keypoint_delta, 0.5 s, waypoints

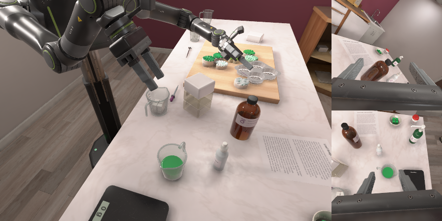R -33 247 390, 51 83 -22, -21 -12 -97, 56. L 313 362 694, 31 10 -95, -71 -63 -30, 110. Camera 613, -2 67 74, 100 3 0

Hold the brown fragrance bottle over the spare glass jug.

R500500500 L523509454411573515476471469
